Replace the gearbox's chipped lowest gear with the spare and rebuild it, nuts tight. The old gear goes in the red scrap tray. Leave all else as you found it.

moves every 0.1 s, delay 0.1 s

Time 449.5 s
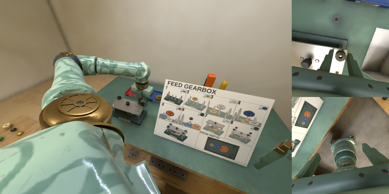C538 R572568258500600499546499411110e594508190 L494605367500600500586500448035e426535347 E562539

L500499500500510500500
L500500500500503500500
hold
L500500500500496500500
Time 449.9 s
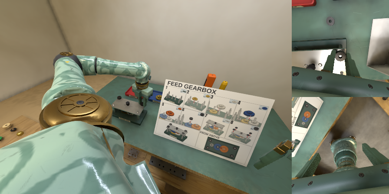C538 R572568258500600499546499411110e594508190 L494605367500600500577500436025e426535347 E562539

L500500500500475500500
L500500500500452500500e498503500
L500500500500442499500
L500500500500441499500
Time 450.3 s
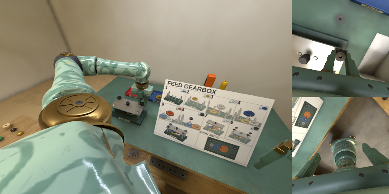C538 R572568258500600499546499411110e594508190 L494605367500600500598500479025e426536347 E562539

L500500500501441499500
L500500500501440499500
L500500500500440499500
L500500500500440499500
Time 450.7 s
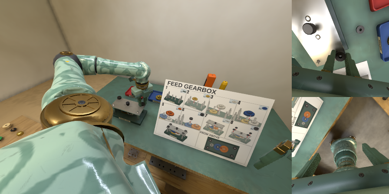C538 R572568258500600499546499411110e594508190 L494605367500600500578500563025e426535347 E562539

L500500500500440499500
L500500500501440499500e500502500
L500500500501440500500
L500500500501441500500
